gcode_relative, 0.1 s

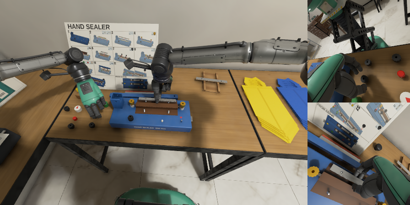R 508 24 69, -31 2 -95, 95 -4 -31, 17, tips 14 31 125, 24 62 126, 6 63 125, -10 42 56, -22 42 51. L 443 283 40, 0 0 -100, 83 56 0, 33, tips 16 -22 125, 24 -71 125, 7 -70 125, -10 -40 66, -21 -39 60. Base. Head 4 43. Camera 151 7 495, 61 6 -79, 8 -100 -1

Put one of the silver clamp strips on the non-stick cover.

T1 G91 G1 X-0.6 Y0.0 Z1.5 A0.0 B0.0 C0.0 S16.4
T1 M100 (thumb) 0.1 1.7 -0.1
T1 M100 (index) 0.1 -1.7 0.0
T1 M100 (middle) 0.0 -3.2 -0.1
T2 G91 G1 X0.0 Y0.0 Z0.0 A0.0 B0.0 C0.0 S33.5
